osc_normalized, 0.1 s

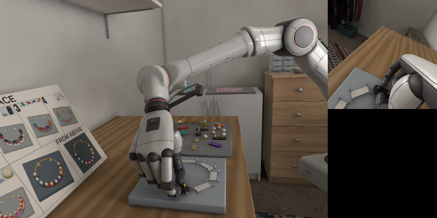R 705 131 25, -21 11 -97, 44 90 1, 7, tips 25 46 155, 25 85 157, 9 63 90, -15 60 80, -31 59 72. Base. Camera 812 626 334, -17 -96 -22, -98 18 -6

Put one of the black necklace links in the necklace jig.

[0.001, -0.001, 0.013, 0.000, 0.000, 0.000, 0.85, 0.000, -0.008, 0.002, 0.000, 0.006, 0.000, 0.000, 0.000, 0.000, 0.000, 0.000, 0.000, 0.000, 0.000, 0.000, 0.000, 0.000, 0.000]
